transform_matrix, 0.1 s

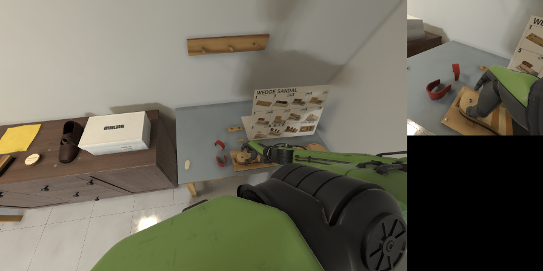R 304 -335 72, 6 34 -94, 98 -19 -1, 29, tips 15 16 124, 15 77 125, 6 44 74, -10 40 66. Base. Head -22 58. Camera 114 -26 731, 49 -20 -85, -38 -93 0
matrix: 0.184 0.981 0.059 0.304 0.920 -0.193 0.341 -0.335 0.346 -0.009 -0.938 0.072; gripper: 0.029; thumb: 0.015 0.016 0.124; index: 0.015 0.077 0.125; middle: 0.006 0.044 0.074; ring: -0.010 0.040 0.066
base: 0.000 0.000 0.000
head: -0.385 1.012

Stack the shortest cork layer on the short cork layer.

matrix: 0.209 0.977 0.037 0.303 0.944 -0.212 0.253 -0.337 0.255 -0.018 -0.967 0.078
